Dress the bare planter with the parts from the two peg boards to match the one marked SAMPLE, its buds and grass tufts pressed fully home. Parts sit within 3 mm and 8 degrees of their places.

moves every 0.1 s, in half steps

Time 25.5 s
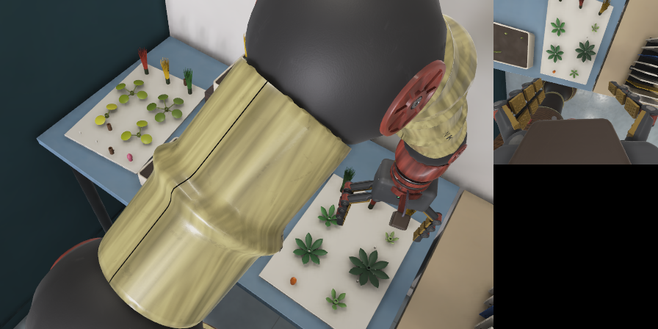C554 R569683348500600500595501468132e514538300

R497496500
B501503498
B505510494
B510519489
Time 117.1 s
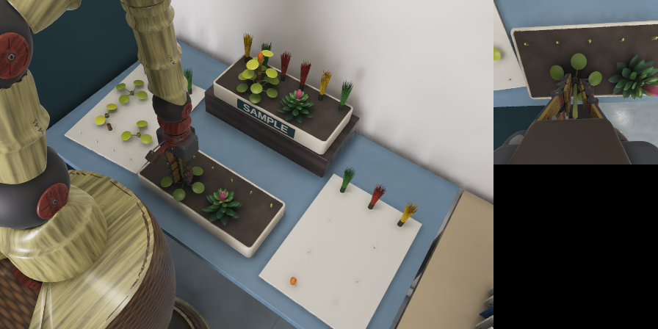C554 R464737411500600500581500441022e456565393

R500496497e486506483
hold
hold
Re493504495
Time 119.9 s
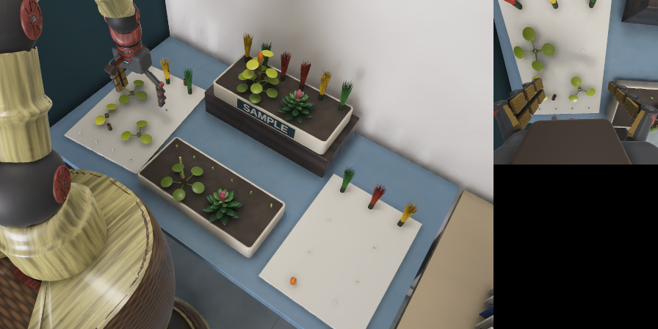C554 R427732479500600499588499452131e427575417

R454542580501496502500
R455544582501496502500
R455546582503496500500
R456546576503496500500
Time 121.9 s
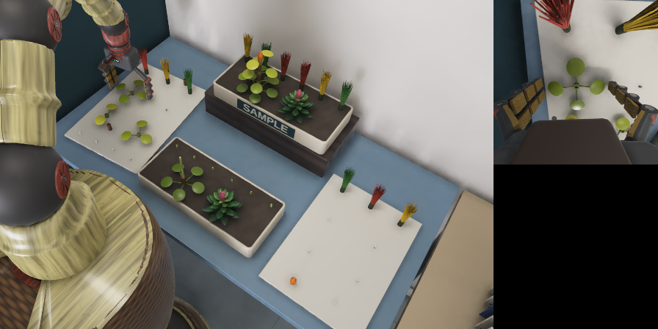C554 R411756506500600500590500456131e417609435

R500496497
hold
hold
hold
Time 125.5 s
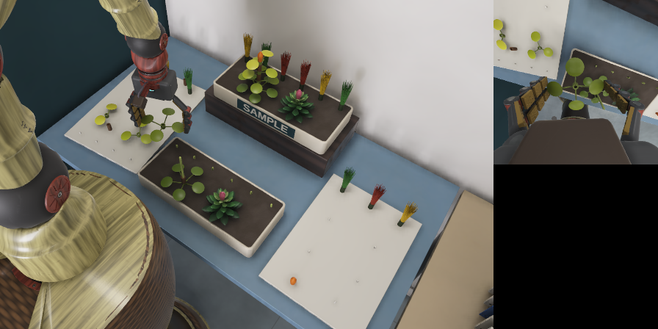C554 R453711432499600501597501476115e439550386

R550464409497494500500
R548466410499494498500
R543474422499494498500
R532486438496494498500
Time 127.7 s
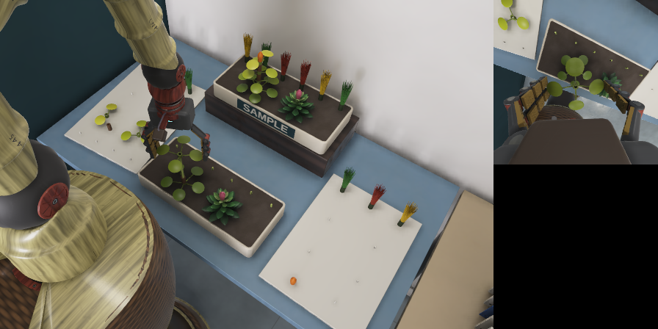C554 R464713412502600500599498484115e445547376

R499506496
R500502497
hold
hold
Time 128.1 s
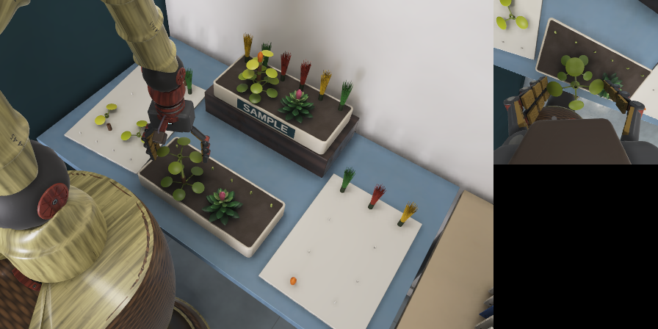C554 R464714412502600500599498484115e446548377

R500510497
R500524497
R500546497
R500562497
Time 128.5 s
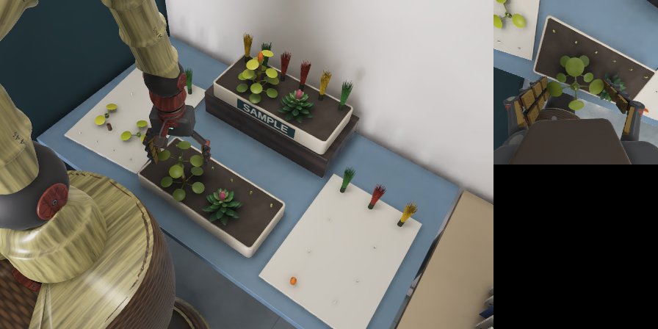C554 R464720412502600499599498483115e448553381

R502570499
R499562498
R499544498
R500524497502500499515
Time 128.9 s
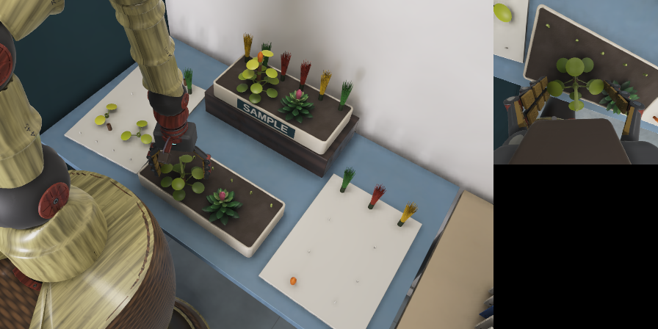C554 R464734412502600499599498483115e452564389

R500508497
hold
R500498497
hold
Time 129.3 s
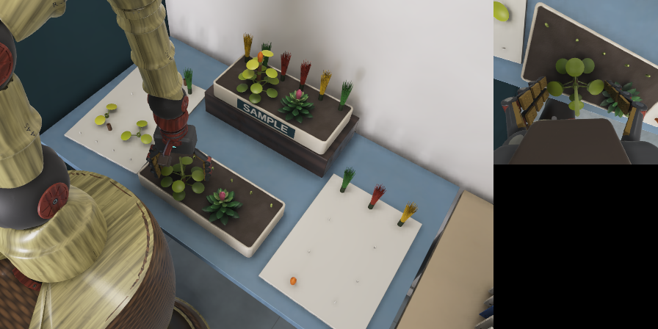C554 R464735412503600500599497483121e452565389

hold
hold
hold
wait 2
R500484497
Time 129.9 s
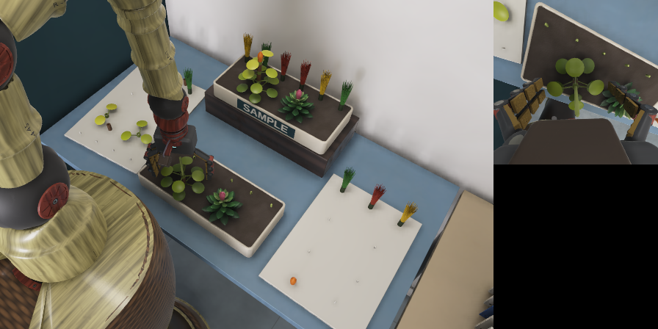C554 R464735412502600500599497483130e452565389

R498470501501500502460
R499454521501500502460
R498446545500498500460
R495454573
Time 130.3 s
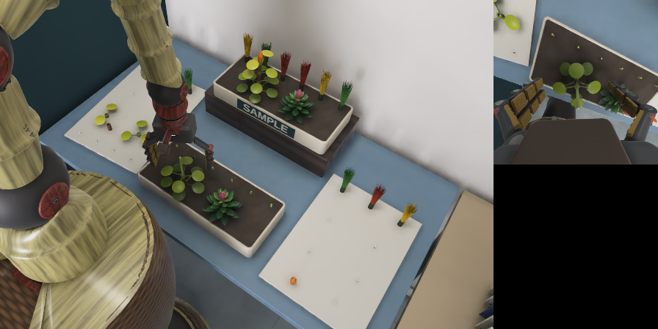C554 R464727417502600500599498484128e449558387

R494468595500498500460
R494480605500498503460
R493488606500498503460
R494492605501500502460
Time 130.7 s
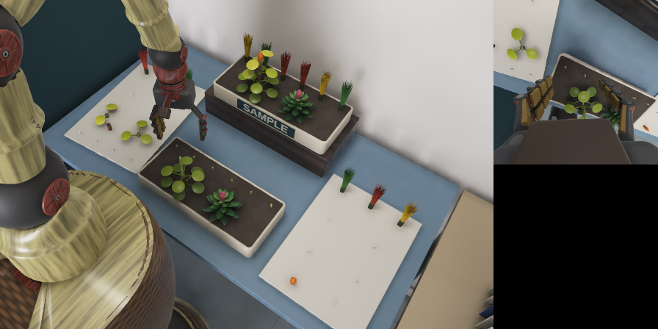C554 R462723439502600499599498486096e446560395

R493494603503500500460
R493494603503498500460
R491494604501498502460
R493496606501498502460
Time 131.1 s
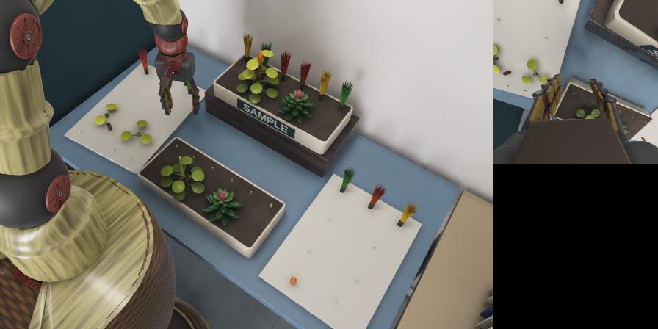C554 R460722463501600499599499486059e444566406

R493496606503498500465
R493496603
R493496603
R493498603503498500500
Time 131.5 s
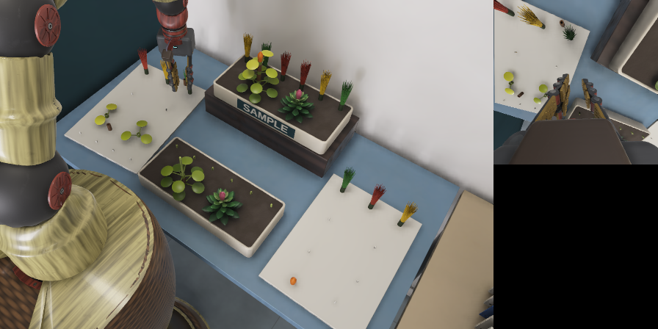C554 R458722487501600499599499487024e442575417

R493502606
R491508604503498500500
R495514599
R495526583503498500500
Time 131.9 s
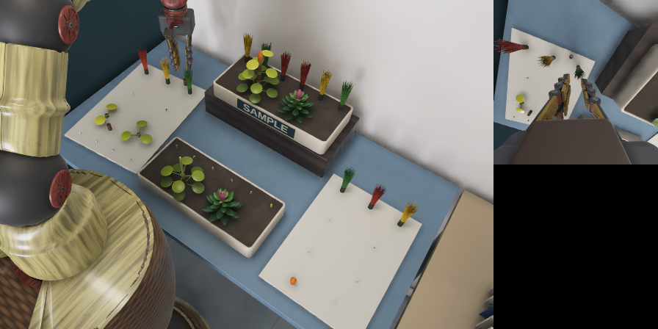C554 R456725510500600499599499489024e441589429

R496540562
R498554530
R499560506503500500500
R501556494
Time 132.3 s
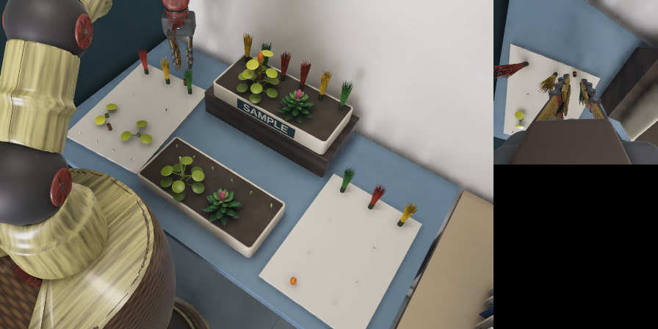C554 R455736519500600499599500489024e441604435

R501544494
R502530496
R502516496
R502504496
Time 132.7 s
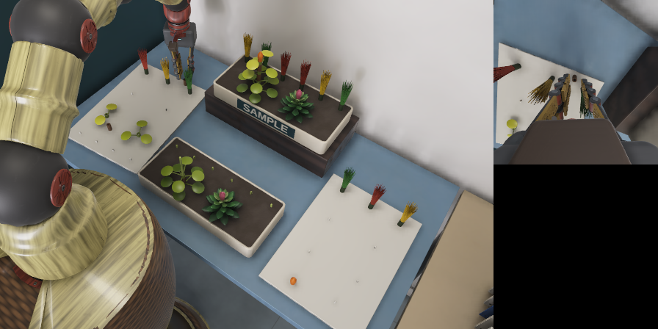C554 R455744519500600500599500489024e442610436

hold
hold
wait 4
R500494497
hold
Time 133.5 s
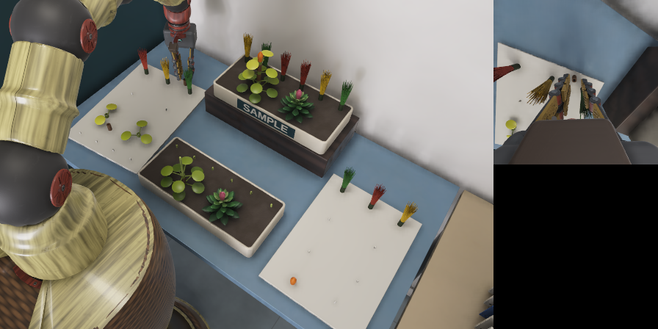C554 R455744519500600500599500489024e442610436

hold
hold
R497502497
R496512498
R497520500
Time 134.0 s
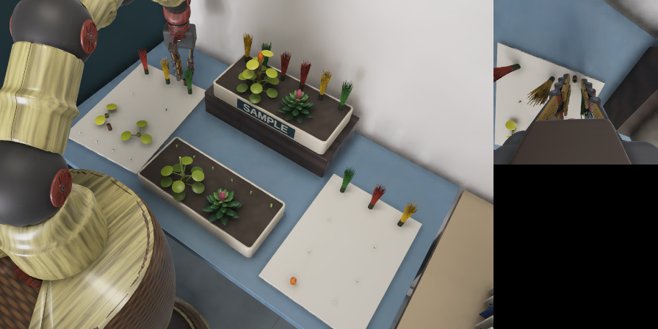C554 R455746519500600500599500489024e441611436

R499524498
R500518497
R500510497
hold
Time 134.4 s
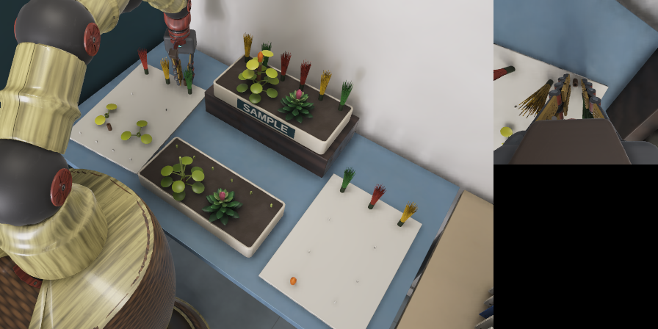C554 R455751519500600500599500489024e441615437

hold
R500494497501500502476
R500496497
hold
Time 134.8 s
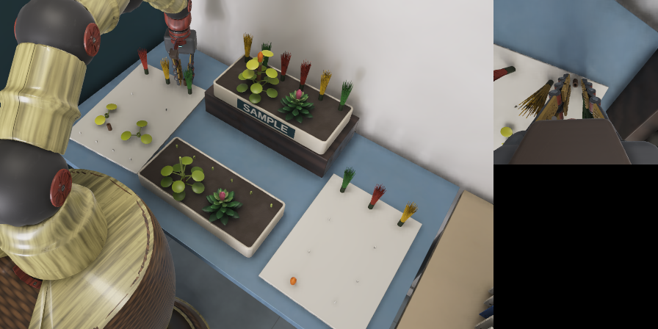C554 R455751519499600500599501489024e442615437

hold
hold
hold
hold
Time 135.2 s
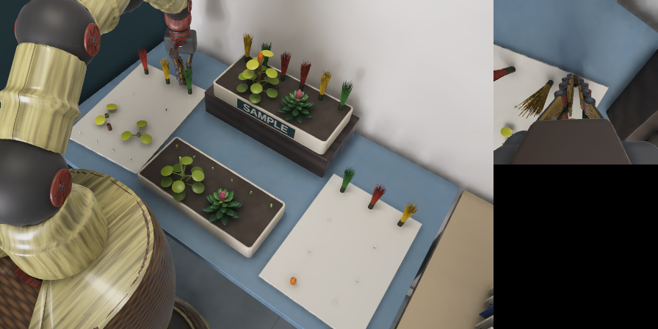C554 R455751519499600500599501489009e442615437

hold
hold
hold
R499484496
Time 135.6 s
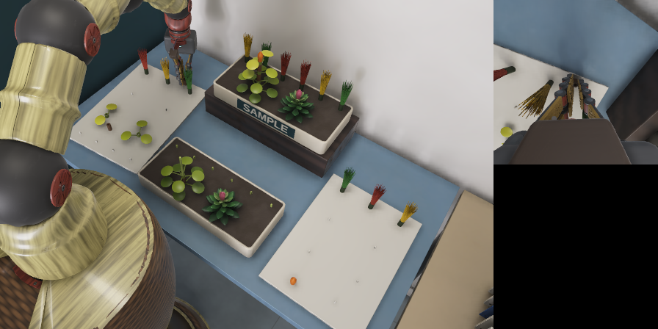C554 R455751519499600500599501489009e442615437

R499470496
R500446497
R501430494
R502408490
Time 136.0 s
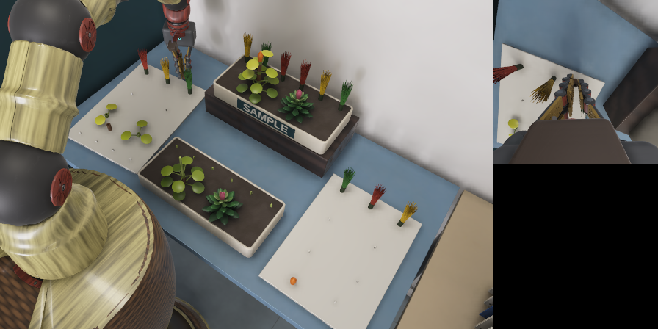C554 R455741519500600501599501489009e441607435

R502398478
R503402456499504498500
R505414432497510500500
R506432415498514501500
